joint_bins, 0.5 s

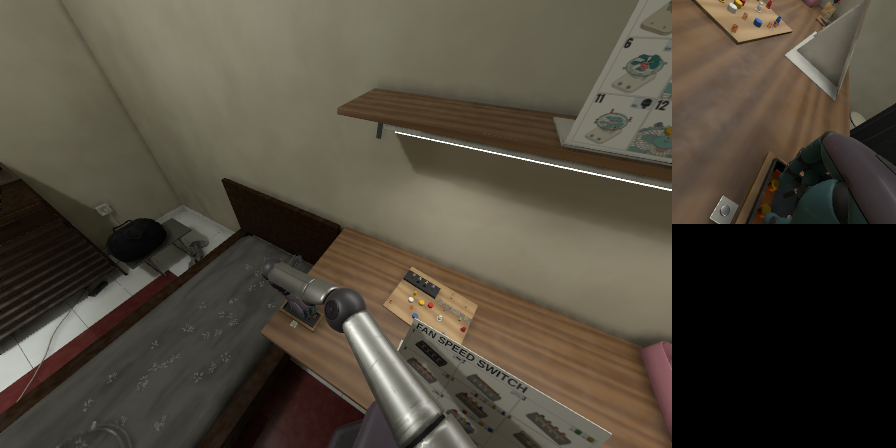R joints -61 95 42 26 126 -103 -10, 302 510 43, 0 -1 -100, 2 -100 1, 18, tips 15 25 124, 15 73 127, 6 44 74, -10 40 66, -21 39 60. Torso joints 804. Base. Camera 12 202 894, 62 38 -69, 52 -85 0

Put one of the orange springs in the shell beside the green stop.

130 124 129 134 128 127 130 42 128 128 128 128 124 127 128 128 128 128 128 128 128 128 128 128 128 128 128
